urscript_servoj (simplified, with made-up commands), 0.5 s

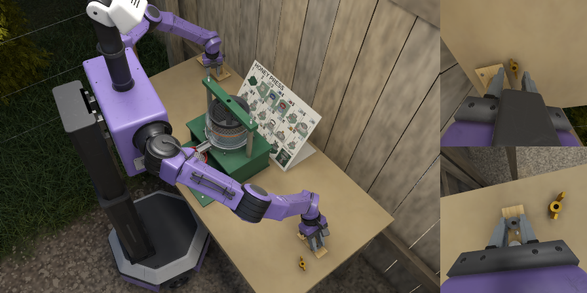R joints 74 56 59 67 -100 -62 -47, 504 -556 28, 7 -47 -88, -99 -14 -1, 28. L joints 83 49 56 64 89 62 69, 547 428 61, 0 0 -100, -97 26 0, 40. Torso joints 769. Base. Camera -50 -888 1394, 26 54 -80, 89 -45 -1
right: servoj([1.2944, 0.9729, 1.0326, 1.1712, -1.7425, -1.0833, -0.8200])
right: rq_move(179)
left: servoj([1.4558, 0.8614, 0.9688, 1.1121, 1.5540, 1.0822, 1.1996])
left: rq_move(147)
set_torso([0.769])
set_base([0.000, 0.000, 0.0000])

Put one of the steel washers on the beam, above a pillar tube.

right: servoj([1.4665, 1.0286, 1.0431, 1.4645, -1.6521, -1.3374, -0.6468])
right: rq_move(206)
